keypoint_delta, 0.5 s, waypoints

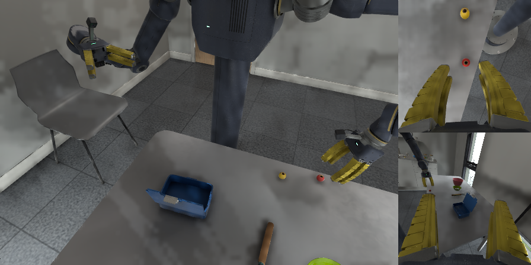R -265 328 661, 69 7 -72, -72 -7 -69, 110. L 450 612 474, -38 93 0, 1 0 100, 61. Camera 674, 0 68 73, 100 0 0

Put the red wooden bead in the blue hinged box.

R500500500503501503497500497 L498507502508502495506503509
